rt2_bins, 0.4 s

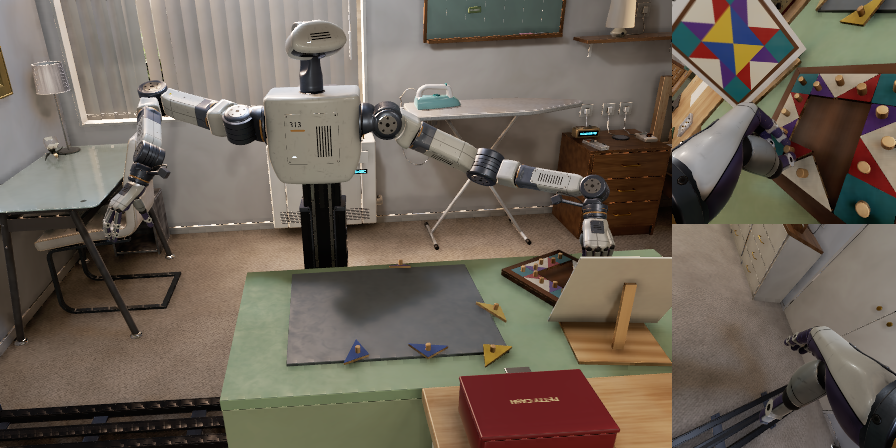R 320 -519 1021, 0 0 -100, 77 -64 0, 96, tips 15 -12 123, 21 106 124, 4 106 125, -13 107 122, -28 104 102. L 361 765 896, 0 0 -100, -99 14 0, 2, tips 15 -33 124, 16 -57 126, 7 -44 70, -10 -41 62, -22 -39 57. Base. Camera 1745 164 1684, -91 -6 -42, -4 100 -4

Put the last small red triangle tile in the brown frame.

0 128 128 128 128 128 128 0 128 128 128 128 128 128 128 128 128 128 128 128 128 128 128 128 133 127 128 128 128 255 128 128 128 128 128 128 128 128 128 128 128 128 128 128 128 128 128 128
